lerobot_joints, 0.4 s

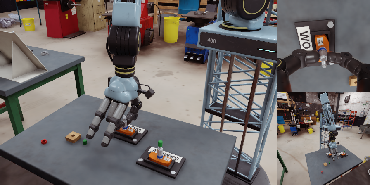R joints 37 44 29 121 -54 23 29, 608 -124 893, 7 0 -100, 99 9 7, 10, tips 0 -19 158, 30 121 160, 0 14 159, -30 123 159. Torso joints 597. Camera 1070 360 1353, -66 -60 -46, -66 75 -2
{"j1.pos": 37.4, "j2.pos": 44.3, "j3.pos": 28.9, "j4.pos": 121.3, "j5.pos": -53.9, "j6.pos": 23.0, "j7.pos": 29.4, "grip.pos": 7, "thumb_x.pos": 0.0, "thumb_y.pos": -19.2, "thumb_z.pos": 157.7, "index_x.pos": 30.3, "index_y.pos": 121.3, "index_z.pos": 159.7, "middle_x.pos": 0.0, "middle_y.pos": 14.2, "middle_z.pos": 159.3, "ring_x.pos": -30.3, "ring_y.pos": 122.6, "ring_z.pos": 158.9, "t1.pos": 597.5}

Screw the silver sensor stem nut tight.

{"j1.pos": 25.6, "j2.pos": 41.6, "j3.pos": 16.4, "j4.pos": 121.0, "j5.pos": -42.0, "j6.pos": 19.5, "j7.pos": 66.1, "grip.pos": 0, "thumb_x.pos": 0.0, "thumb_y.pos": -7.0, "thumb_z.pos": 151.5, "index_x.pos": 30.3, "index_y.pos": 108.7, "index_z.pos": 169.6, "middle_x.pos": 0.0, "middle_y.pos": -3.3, "middle_z.pos": 150.0, "ring_x.pos": -30.3, "ring_y.pos": 109.8, "ring_z.pos": 168.7, "t1.pos": 597.0}
